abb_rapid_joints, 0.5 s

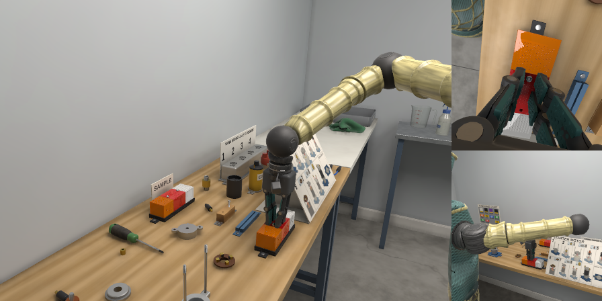R joints 98 57 61 124 81 69 -20, 586 -244 937, 0 0 -100, 100 -5 0, 17. Torso joints 771. Camera 284 647 1435, 45 -84 -31, -88 -48 3
MoveAbsJ [97.9,57.3,61.3,123.8,80.8,69.1,-19.9], vmax, fine, tool0;
g_MoveTo 17.2;
Set_torso [770.6];

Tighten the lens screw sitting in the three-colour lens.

MoveAbsJ [99.2,55.2,59.4,122.1,81.8,67.7,-78.1], vmax, fine, tool0;
Set_torso [773.5];
